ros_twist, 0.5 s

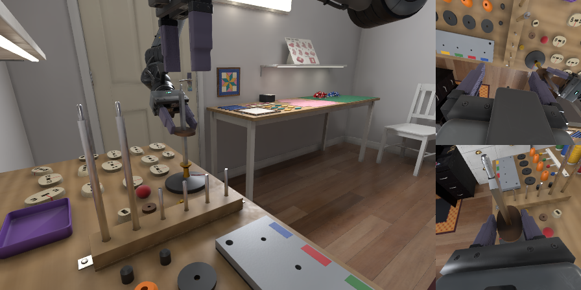R 456 -135 167, 0 84 -54, 100 0 0, 51. L 525 43 311, 0 0 -100, 0 -100 0, 94. Base. Camera 693 393 297, -52 -80 -31, -83 55 -2

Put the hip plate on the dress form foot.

right_twist: {linear: {x: -0.001, y: 0.001, z: -0.146}, angular: {x: 0.00, y: 0.00, z: 0.00}}
right_gripper: {position: 0.045}
left_twist: {linear: {x: 0.000, y: 0.000, z: 0.000}, angular: {x: 0.00, y: 0.00, z: 0.00}}
left_gripper: {position: 0.094}
cmd_vel: {linear: {x: 0.000, y: 0.000}, angular: {z: 0.000}}
